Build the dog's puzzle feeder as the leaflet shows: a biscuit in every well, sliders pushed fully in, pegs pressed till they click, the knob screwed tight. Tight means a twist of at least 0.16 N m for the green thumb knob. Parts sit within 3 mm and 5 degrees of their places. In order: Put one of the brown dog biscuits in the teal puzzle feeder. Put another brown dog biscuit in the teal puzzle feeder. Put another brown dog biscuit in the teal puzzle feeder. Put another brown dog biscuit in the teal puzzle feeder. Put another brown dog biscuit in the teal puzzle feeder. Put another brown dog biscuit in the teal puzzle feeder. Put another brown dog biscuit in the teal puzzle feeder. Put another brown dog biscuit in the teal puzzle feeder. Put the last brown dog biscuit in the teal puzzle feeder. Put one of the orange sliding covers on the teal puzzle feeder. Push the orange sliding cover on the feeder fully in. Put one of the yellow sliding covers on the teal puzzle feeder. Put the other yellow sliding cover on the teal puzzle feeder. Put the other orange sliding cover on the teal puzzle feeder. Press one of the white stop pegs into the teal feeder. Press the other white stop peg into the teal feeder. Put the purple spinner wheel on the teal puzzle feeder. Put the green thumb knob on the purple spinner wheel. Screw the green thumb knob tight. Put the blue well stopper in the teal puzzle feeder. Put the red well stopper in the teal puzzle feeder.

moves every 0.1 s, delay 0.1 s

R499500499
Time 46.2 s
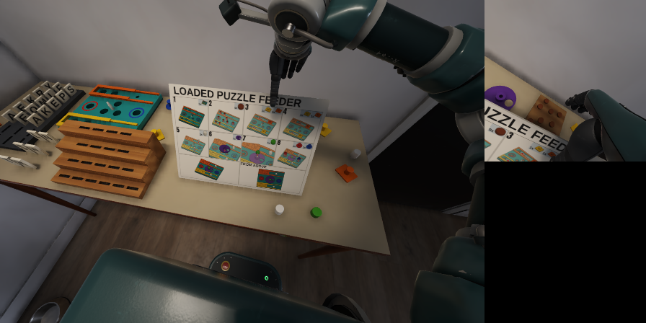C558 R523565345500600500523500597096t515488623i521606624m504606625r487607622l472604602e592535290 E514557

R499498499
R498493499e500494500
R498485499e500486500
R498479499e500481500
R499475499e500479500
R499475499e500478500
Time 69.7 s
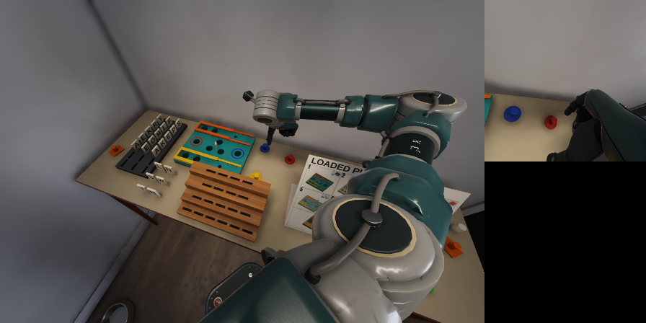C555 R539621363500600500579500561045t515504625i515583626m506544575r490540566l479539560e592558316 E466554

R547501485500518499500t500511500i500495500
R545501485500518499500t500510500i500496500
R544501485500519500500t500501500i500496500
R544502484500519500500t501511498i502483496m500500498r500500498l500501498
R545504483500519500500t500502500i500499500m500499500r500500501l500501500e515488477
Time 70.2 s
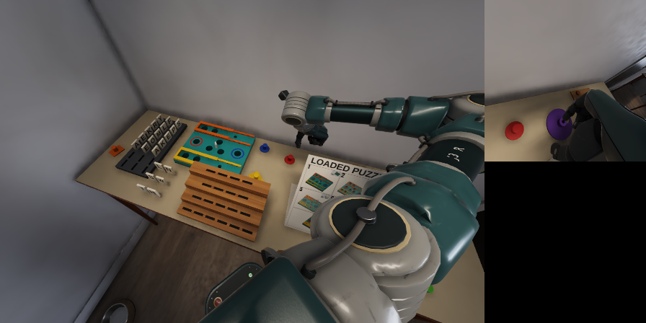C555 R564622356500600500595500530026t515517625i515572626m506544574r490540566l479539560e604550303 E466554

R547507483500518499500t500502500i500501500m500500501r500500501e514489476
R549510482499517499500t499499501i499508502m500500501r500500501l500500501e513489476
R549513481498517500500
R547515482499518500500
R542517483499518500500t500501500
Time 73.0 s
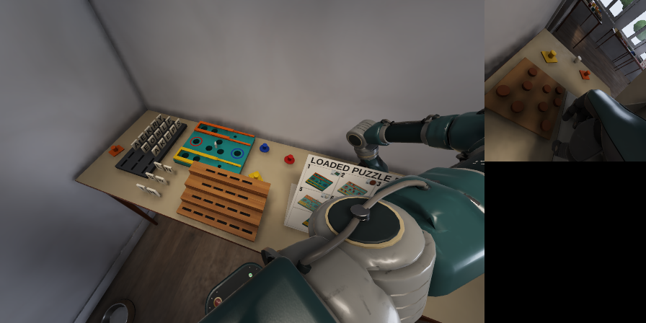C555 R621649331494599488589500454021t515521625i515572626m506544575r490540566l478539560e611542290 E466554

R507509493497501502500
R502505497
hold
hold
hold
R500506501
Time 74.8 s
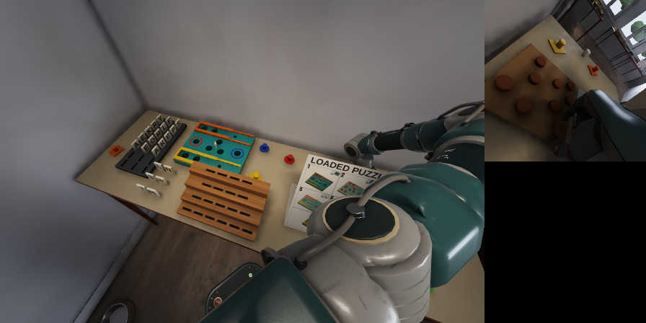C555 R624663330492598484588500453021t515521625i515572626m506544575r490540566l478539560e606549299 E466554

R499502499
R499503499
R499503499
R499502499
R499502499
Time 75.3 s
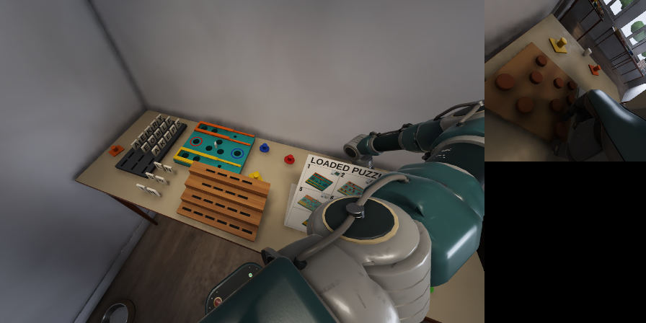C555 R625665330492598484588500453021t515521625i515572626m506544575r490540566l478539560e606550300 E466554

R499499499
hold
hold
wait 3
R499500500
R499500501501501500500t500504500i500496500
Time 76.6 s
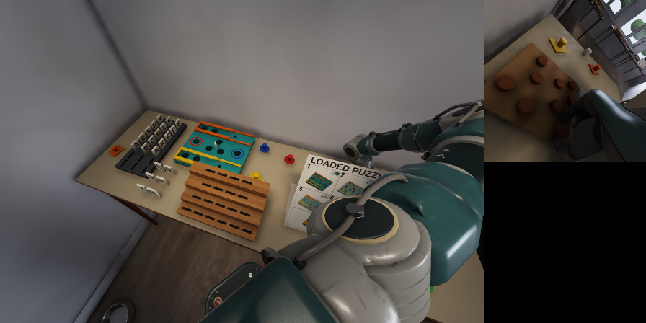C555 R625665331492599485588500453011t515528625i515566626m506543574r490540566l478539560e606550300 E466554

Rt500501500i501495499
Rt500505498i501492497m500500499r500500499l501500499
Rt501510497i502488496m500500497r500500497l501500497
Rt501513496i502487496
Rm500500497r500500497l501500497
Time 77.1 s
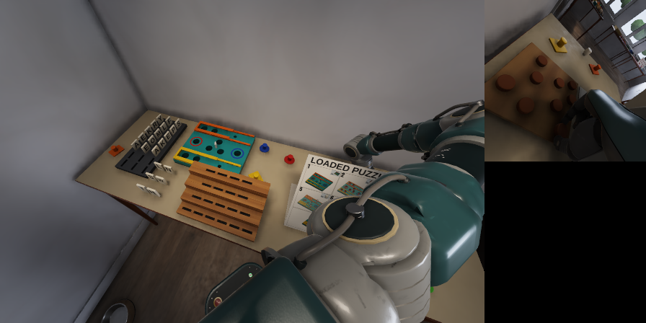C555 R625665331492599485588500453009t515529624i516563625m506544573r490540564l479539558e606550300 E466554

Rm500500497r500500497l501500498
Rm500500497l500500498
Rm500500497r500500497l500500498
hold
R499499499t501511497i501489497m500500497r500501497l500501498
R497493500t501509498i501490498m500500497l500501498
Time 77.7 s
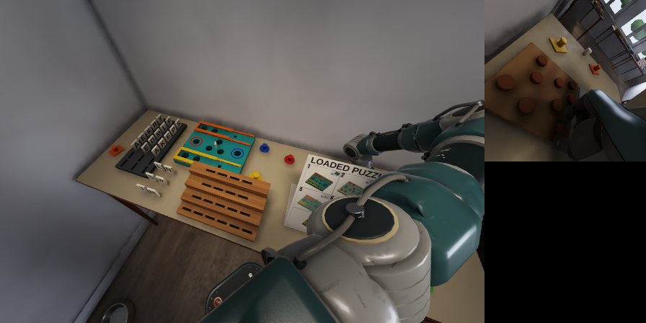C555 R625665331492599485588500453009t515530624i516563626m507544568r490540560l479540554e606550300 E466554

R493486502500499500500t501508498i501491498m500500497r500501498l500501498
R481481506500495500500m500501497r500501499
R469480511500491500500t501507499i501492498r500501499l500501499
R459484516500488500500m500501500r499502500
R454488520500486500500i501493498m500500501
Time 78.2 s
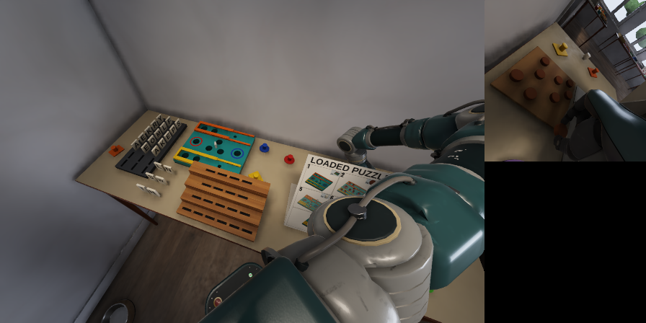C555 R615657335493599484592500461010t515529625i515563626m507545563r490541557l478541552e607547297 E465554

R451492522500487500500t501507498l501500501
R451494522500489500500m500499501r500500501
R451495522500490500500m500500501
R451495522500490500500m500500501l500499501
R451496522500489500500m500500501
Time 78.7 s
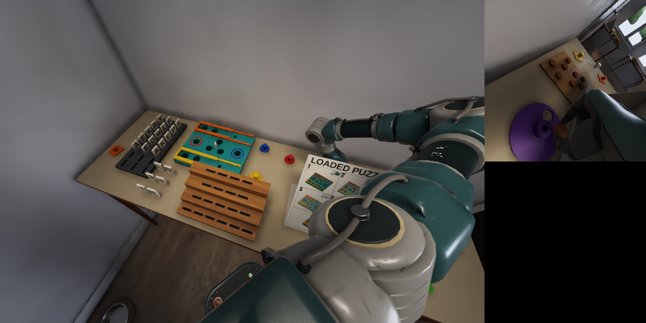C555 R592653345497599483598500481010t516529624i515563626m507544565r490542558l479541552e603552304 E466554

R451496522500488500500
R451496521500488500500
R452497520500488500500e475513523
R451497520500488500500e473510523
R451497520501489500500
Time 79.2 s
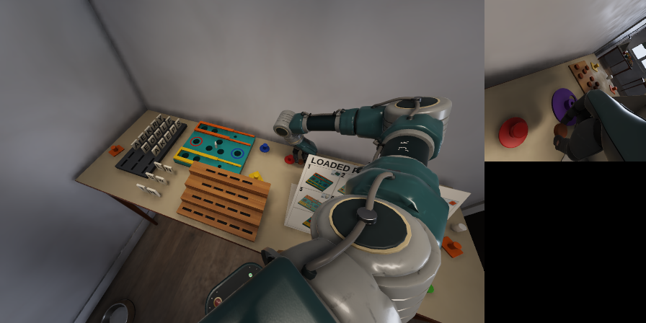C555 R563651359501598482600500505010t516529624i515563626m507544565r490542558l478541553e591561316 E466554

R450497518501490500500
R450497516500490500500
R449498515500488500500
R449498514500486500500
R448498512501485500500
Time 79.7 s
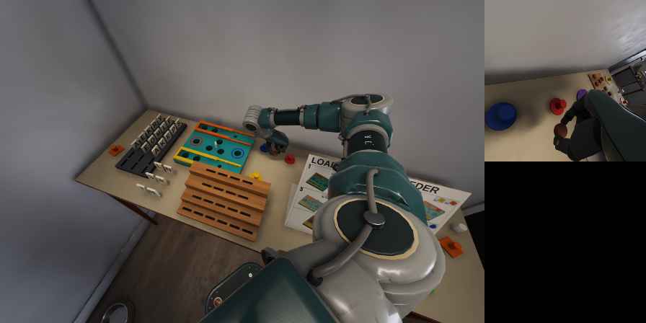C555 R536650369505598483596500526010t516529624i515563626m507544565r490542558l478541553e574567327 E465554

R448499510501484501500
R447499509500484501500e462504512
R448499508500484500500e460503511
R450500507501486500500e462504508
R456502506501489500500
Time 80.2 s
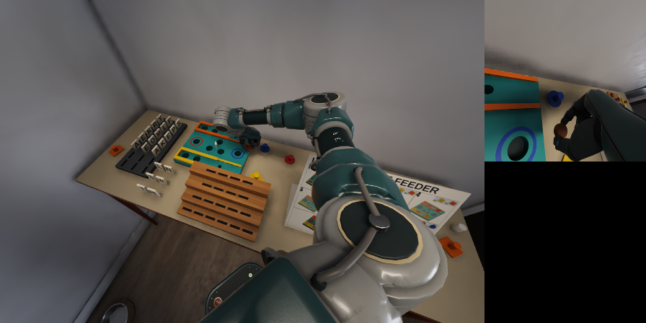C555 R508650374509598485584500554010t516529624i515563626m507544565r490542558l478541553e554570334 E465554

R469505504500493500500
R482507502
R493505500
hold
hold
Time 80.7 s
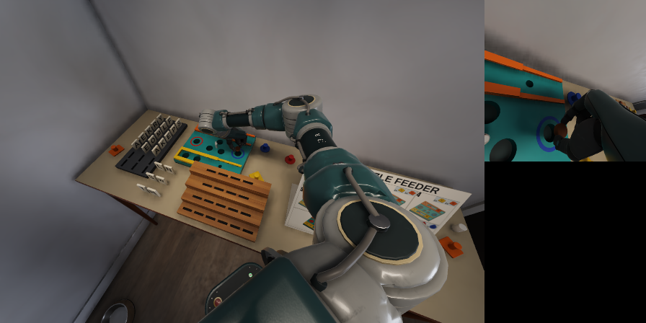C555 R496652376511598485580500560010t516529624i515563626m507544565r490542558l478541553e541573335 E466554

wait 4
R500499498
hold
hold
hold
R500501499
R500503499501500500500
R499504498
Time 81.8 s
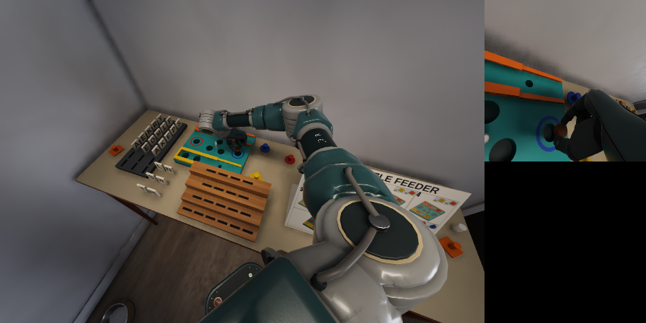C555 R496653376510598486580500560010t516529624i515563626m507544565r490542558l478541553e541573335 E466554

R499504498
R499504499
R500504499
R500505498
R500505498
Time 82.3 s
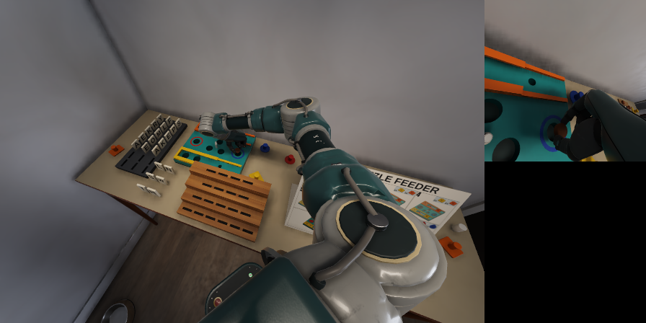C555 R496655376510599486580500560010t516529624i515563626m507544565r490542558l478541553e541575335 E466554

R500504499
R500504499
R499505499
R499505498
R500504498
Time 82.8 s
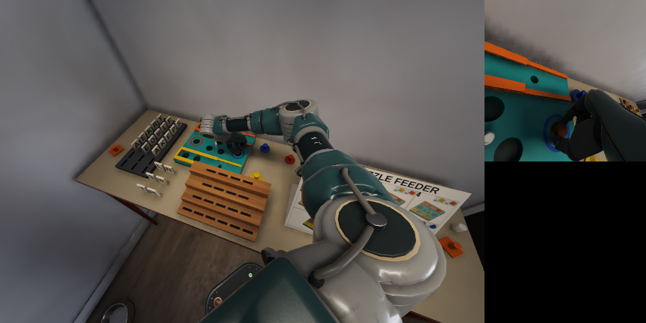C555 R496658376510599486580500560010t516529624i515563626m507544565r490542558l478541553e540576335 E466554

R500504499
R500499499
hold
hold
hold
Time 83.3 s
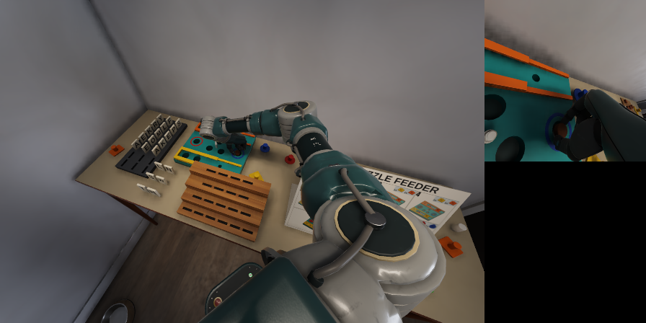C555 R496659376510599486580500560010t516529624i515563626m507544565r490542558l478541553e539577335 E466554

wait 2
R501499499
R502498499t501505499i501495499
R502498499t500502500i500499500
R501499499t500499500i500501500
Rt500499500i500501500
Rt500498500i500502500
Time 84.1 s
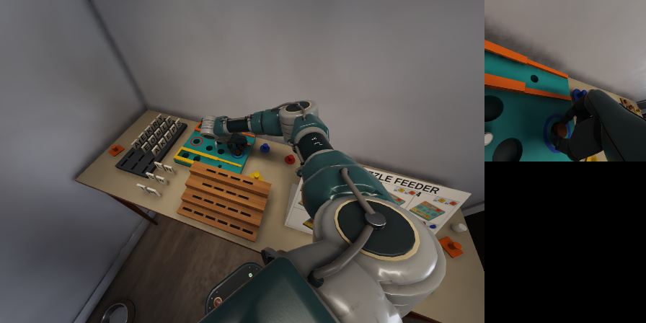C555 R497659376510599486580500560011t516528625i515564626m507544565r490542558l478541553e540577334 E466554

Rt500498500i500503500
Rt500497500i500504500
Rt500498500
Rt500500499i499503500
Rt500501500
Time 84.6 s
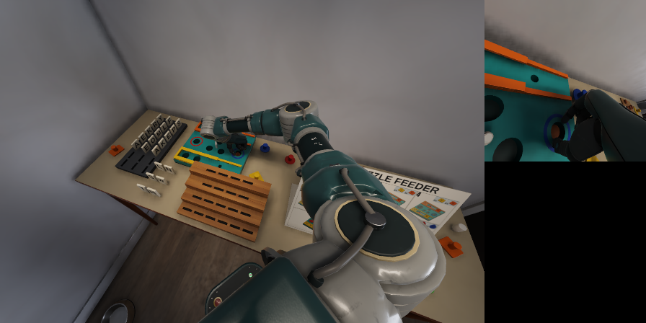C555 R497659376510599486580500560016t516525624i515568626m507544566r490542558l478541553e540577334 E466554

R500498499
R501492498
R505485497500501500500t500498500i500503500m500500502r500500502l500500502
R519483493500504500500t499497500m500499505
R535485489500506500500m500499505
R546490485500509500500i500500499m500500506r500500502l500500502
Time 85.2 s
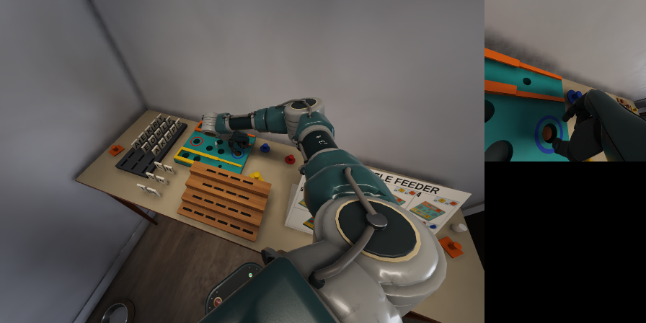C555 R500654375510599486581500558019t516524624i515571626m507544568r490542560l478540554e545574335 E466554

R551494481500511500500m500500502r500497504
R552496480500512500500m499500502e543489489
R552495480500513499500m499500502r500499503l500500502
R551496480499514499500r500500502
R552497480499515500500
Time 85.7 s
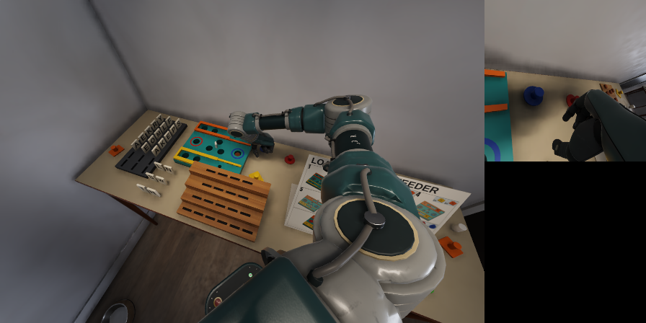C555 R527651366507599485591500541020t515523624i515572625m506543573r490540564l478540557e568569330 E465554

R552497480500517500500r500500501l501500501
R552496479500518500500
R552496479500518500500l501499501
R552497479500518500500
R552497479500517500500
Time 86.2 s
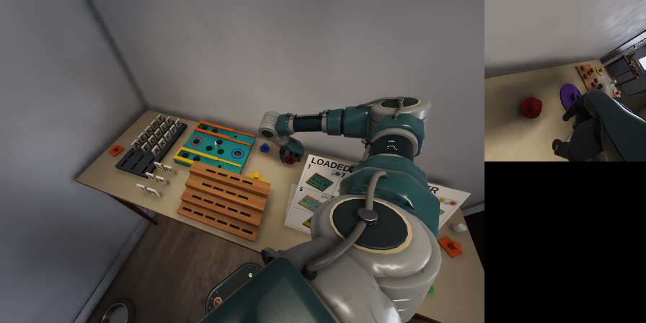C555 R555649356502599484599500510020t515523624i515572625m506543574r490540566l479540559e588563319 E466554

R552497480500516500500
R552498480501516499500
R552498479503515499500
R552498479505514499500
R552498479505514498500
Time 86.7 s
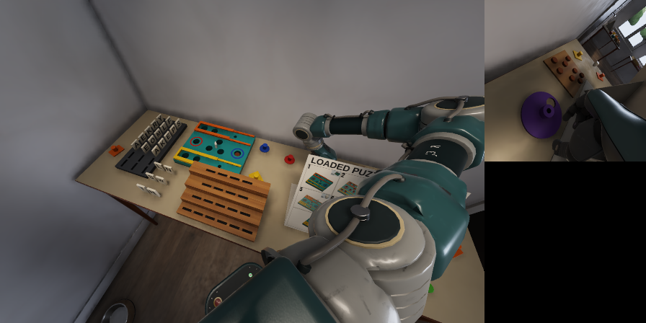C555 R583649346497599486598500480020t515523624i515572625m506543574r490540566l479539559e602553305 E465554

R552499480505515498500e515485477
R552500480505517498500
R550501481504518498500
R550502481504518497500
R548503483504517497500
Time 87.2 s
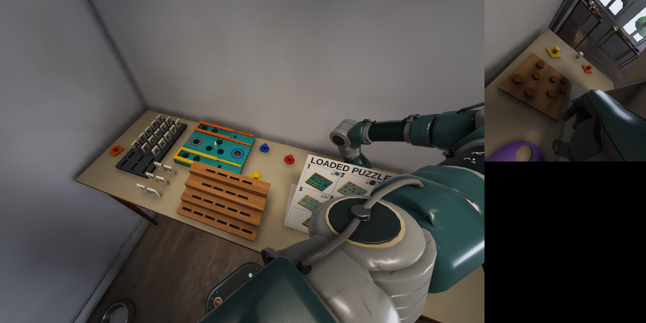C555 R609649337498600495589500454020t515523624i515572625m506543574r490540566l479539559e609544293 E466554

R544504484504515497500
R532505488504510497500
R519506492503506497500
R507504496502503498500
hold
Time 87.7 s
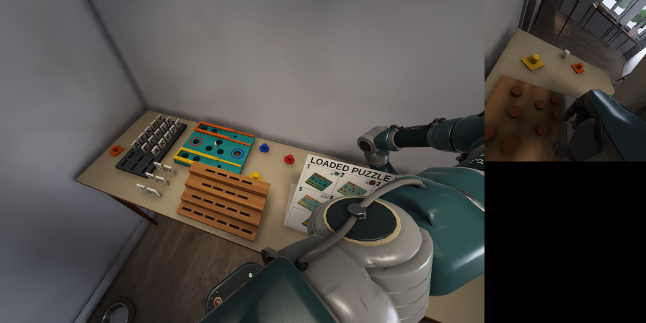C555 R632652329503600503573500432020t515523624i515572625m506543574r490540566l479539559e610542290 E465554

hold
R499499499
R499500499
R501504501
R503510504501499499500
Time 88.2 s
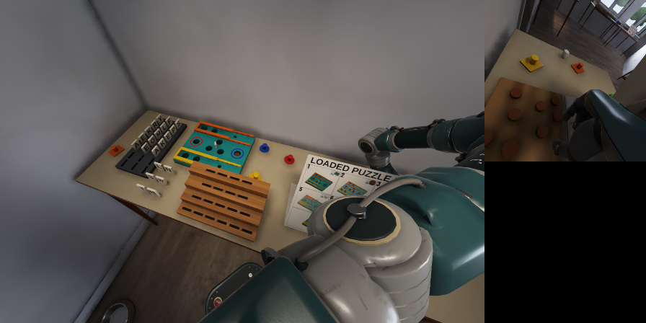C555 R632653329503600504573500432020t515523624i515572625m506543574r490540566l479539559e610542290 E466554

R504515506
R505518507
R504517505501500499500
R502514503
R500512500501500499500
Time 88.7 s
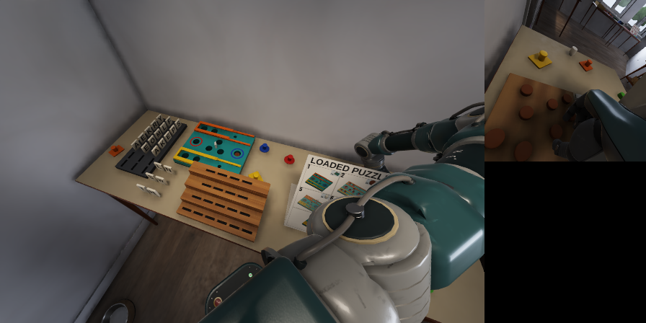C555 R635661332505600505573500432020t515523624i515572625m506543574r490540566l479539559e608547296 E466554

R499510499
R499505499
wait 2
Rt500503500i500499501
Rt500505500i500496501
Rt500505500i500495500
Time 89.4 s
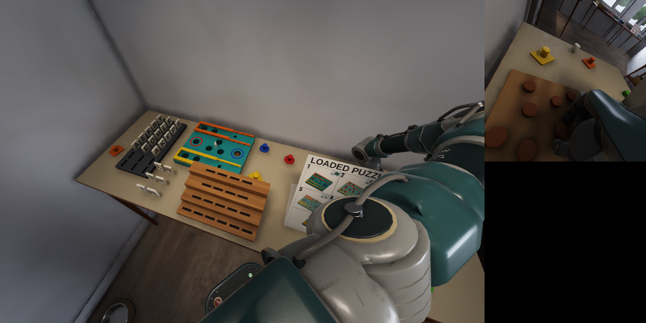C555 R635665332505600506573500432019t515523624i515572625m506543574r490540566l479539559e606549299 E466554

Rt500505500i500493500
Rt500504500i500493500
Rt500504500i500494500
Rt500500499i500497499
Rt500505498i501494498m500500499r500500499
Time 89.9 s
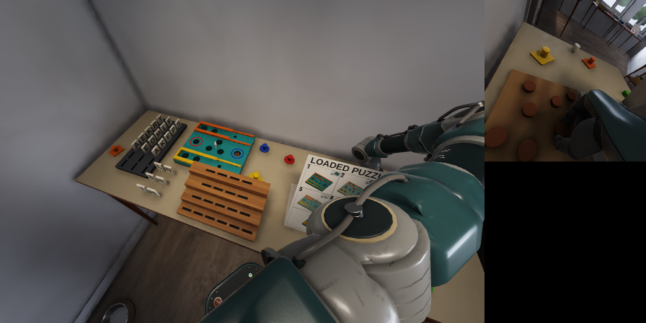C555 R635665332505600506573500432010t515529625i515565626m506543574r490540566l479539559e606549299 E466554

Rt501510497i502490497m500500497r500500497l500500498
Rt501513497i502488497
Rm500500497r500500497l501500497
Rm500500497r500500497l501501498
Rt501511497m500500497l501501498
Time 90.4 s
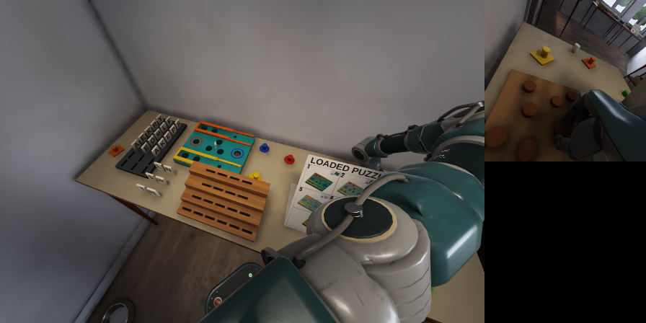C555 R635665332505600506573500432009t515530624i516563626m506543571r490540563l479540557e606549299 E466554

Rm500500497r500500497l500500498
hold
R499498499t501510498i501490497m500500497r500501497l500500498
R497492500t501508498i501491497m500500497l500501498
R492485502i501492497r500501498l500501498
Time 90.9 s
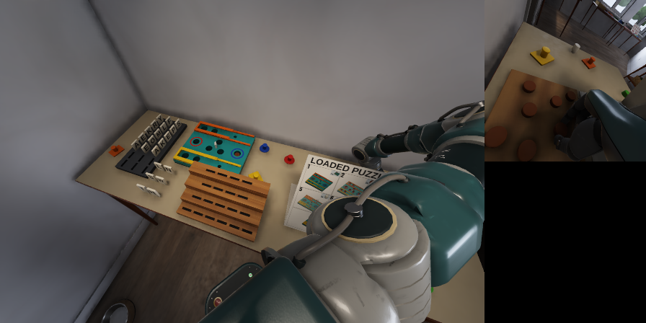C555 R635665332505600506574500432009t515530624i516563626m506544566r490540559l479540553e606549299 E466554

R481479506500495500500t501507498i500493498m500501498r500501499
R469475511500490500500i500494498r500501499l500501499
R461473514500486499500t501506499r500502500e505494490
R459474516500483499500m500500501e504498492
R459476516500481500500i501494499l501499501
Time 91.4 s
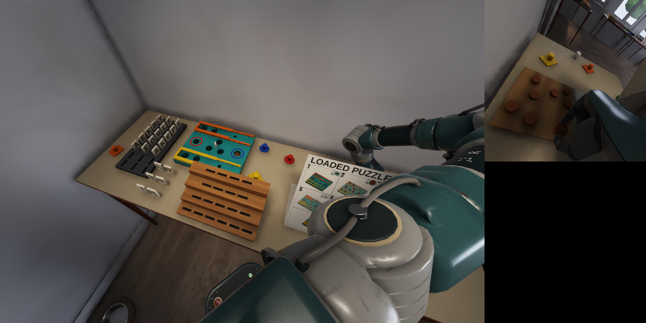C555 R623653337505600506582500442010t515529624i515564625m506545564r490542557l478542552e609544294 E465554

R461477515500481500500
R460479515500481500500m500500501r499500501
R459481516500482500500l500500501
R457484517500482500500r500499501
R454486518501482500500
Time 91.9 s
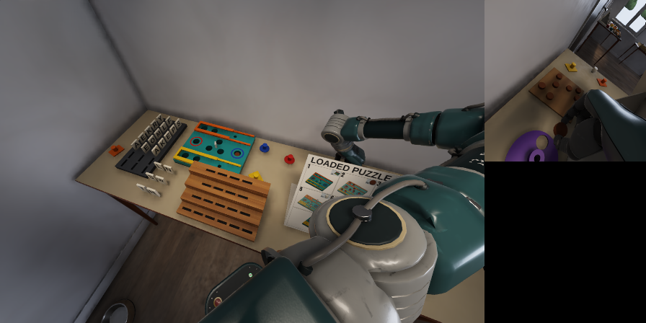C555 R599640347502600508597500477010t516530624i515564626m506544565r490542558l478541553e610544293 E466554

R451489519501483500500
R449491520500485500500
R449494521500487500500
R449496521500489500500
R449498520500489500500
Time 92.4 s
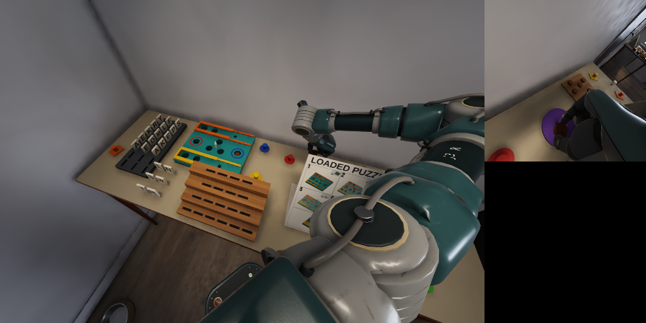C555 R573636358500600508600500506010t516530624i515564626m506544565r490542559l478541553e604550303 E466554

R448500520500489500500
R448502520501488500500
R449503520501487500500e471515526
R449504520500486500500e469512525
R449505521500486500500e468512523
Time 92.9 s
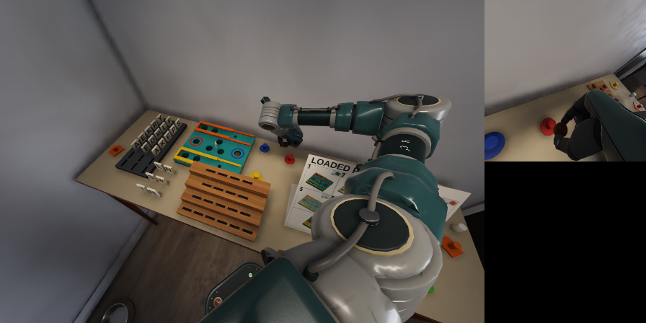C555 R545637370498600508596499529010t516530624i515564626m506544565r490542559l478541553e590560317 E466554

R450506520500486500500
R450505520501486501500
R449505519501486501500
R449506519501486500500
R449506519501487500500e460508515
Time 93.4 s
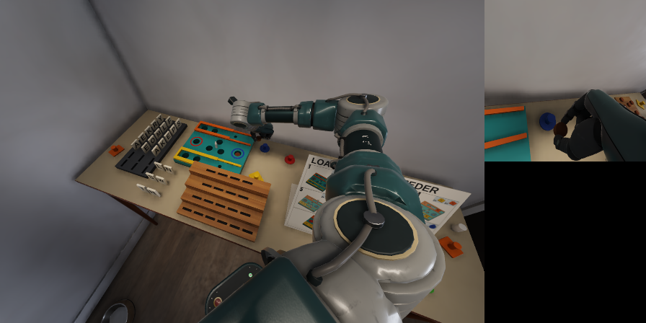C555 R520640380496600507586500551010t516530624i515564626m506544565r490542559l478541553e571567329 E466554

R449506519500487500500
R449505519500488500500
R449506517501489500500t500505498m500500501
R448507516501489501500
R448507514501489501500e452506504
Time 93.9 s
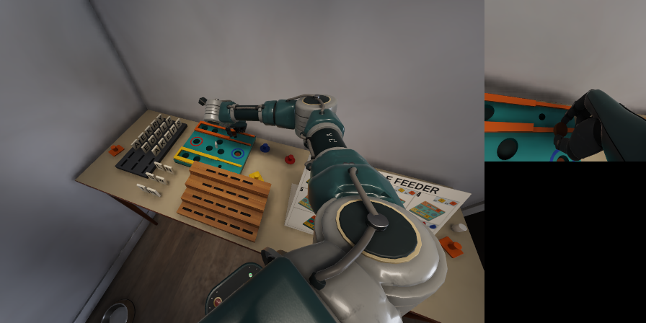C555 R492644391495600506572500569010t516530624i515564626m506544565r490542559l478541553e549572335 E466554

R448508512501489500500
R447509510501487500500
R447511504501485501500
R448512498501485501500
R452515494500486500500
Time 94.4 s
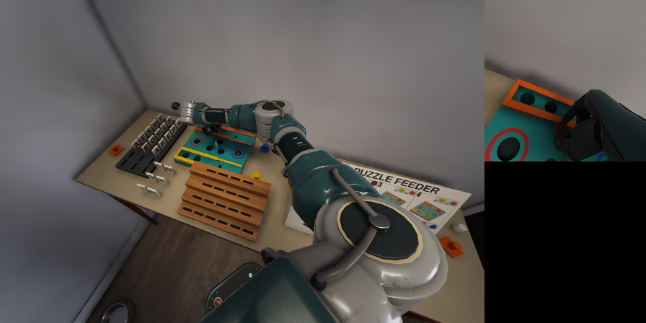C555 R463649397493600504554500584010t515529624i515564626m506544566r490542559l478541553e524576334 E466554

R457517492500488500500
R471517493
R485515495
R496509497
hold
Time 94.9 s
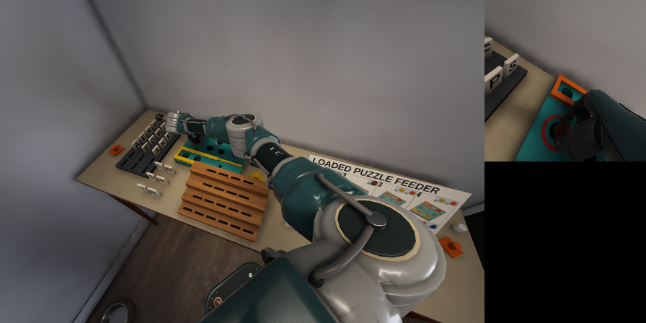C555 R444658395493600503539500592010t515529624i515564626m506544566r490542559l478541553e506581327 E466554

R501499499
hold
hold
R500501498501499500500
R500502498t500504499i501495499
Rt500501500i500498500
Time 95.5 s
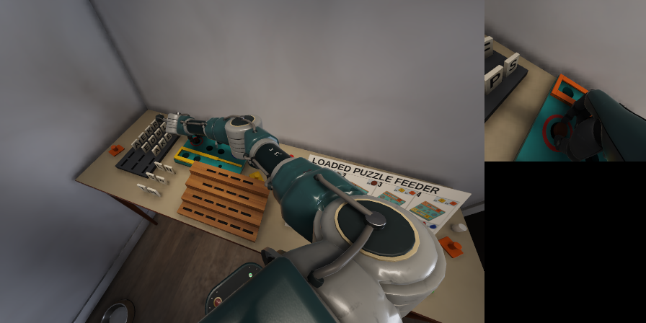C555 R444659395492600504539500592010t515529624i515564626m506544566r490542559l478541553e505582327 E466554

R500499499t500499500i500501500
Rt500499500i500501500
Rt500498500i500502500
Rt500497500i500502500
Rt500498500i500503500
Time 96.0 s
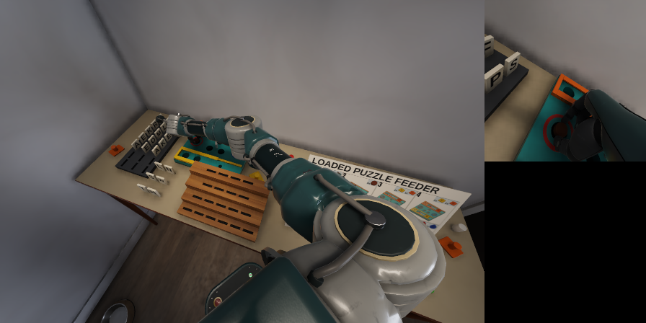C555 R444659395492600504539499592012t515528624i515566626m506544566r490542559l478541553e505582327 E466554

Rm500499503r500500502l500499502
R501498498m500499505l500499504
R502491498m500500505e503493504
R505483497500501500500t500497500i500502499m500500505r500500502l500500503
R517476494500505500500m500500502
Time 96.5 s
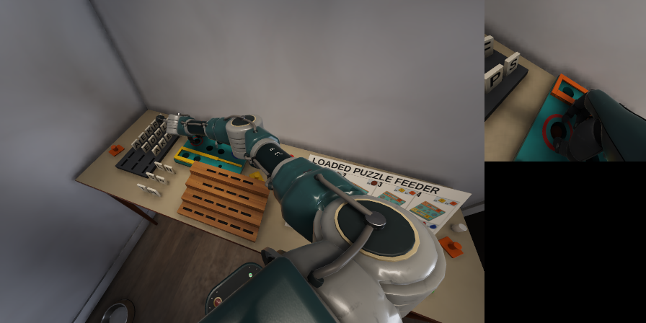C555 R445658395492600504539499592015t515526624i516569626m506543570r490542561l478540556e506581327 E466554

R530474491499510500500m500500502r500500502l501500502
R538477489499515500500i499501500r500500502
R542484487500518500500
R545489485500517500500m500500501r500500502l500499501
R549491484499515500500r500499501e540494505
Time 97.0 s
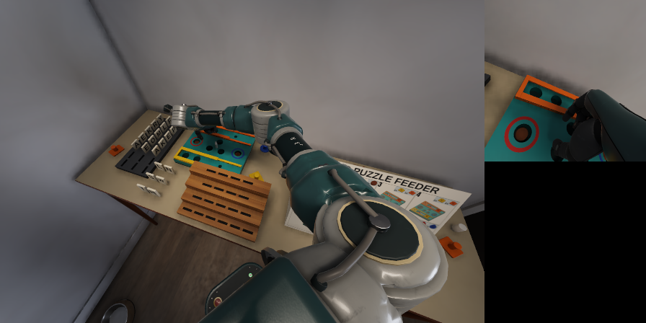C555 R458647391493600505554500584019t515523624i515571625m506543574r490542564l479540559e523576334 E465554

R552493484499513500500r500499501e543493503
R553493484499511500500r500499501e545494500
R553494483499510499500e545495497
R553495483500510499500e545494494
R553496483500510500500
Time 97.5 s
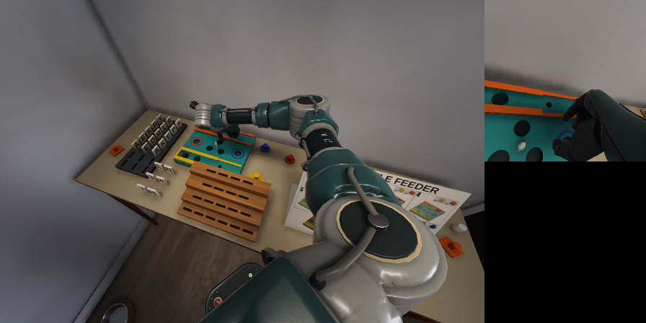C555 R488642383494600507574500567019t515523624i515571625m506543574r490540566l478539560e547572335 E466554

R554495483499511500500
R553496483499512499500
R552495484500512499500
R552496484500512500500
R553495484500512500500
